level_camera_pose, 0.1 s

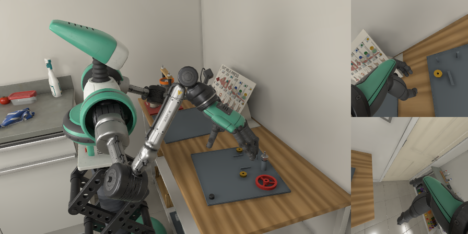R 112 421 642, -1 100 0, 91 0 -40, 96, tips 15 -12 123, 21 106 124, 4 106 125, -13 107 122, -28 104 102. L 203 704 1258, -1 100 1, -85 -1 -52, 42, tips 15 -18 124, 24 -75 125, 6 -75 125, -10 -40 66, -21 -39 59. Base. Camera 816, -4 44 90, 100 8 0
R528605411499600500591500460096t500500500i500500500m500500500r500500500l500500500 L551676564499600501415499448042t500500500i500500500m500500500r500500500l500500500 B500500500

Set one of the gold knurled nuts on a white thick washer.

R528605410499600500591500460096 L558682555500600500416500446042i500500499
